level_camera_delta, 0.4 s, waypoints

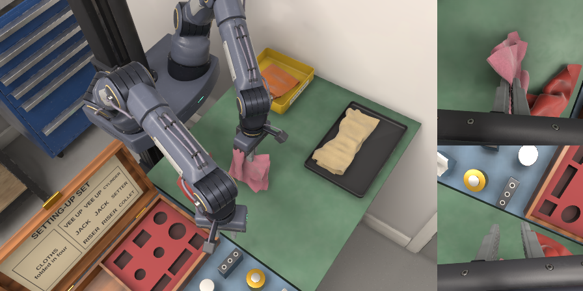R -78 909 351, 0 100 0, -99 0 15, 30. L -6 980 608, -6 99 -9, -62 -11 -77, 3. Camera 1091, -9 83 55, 99 10 0

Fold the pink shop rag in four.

R500500500 L501470513501500499497
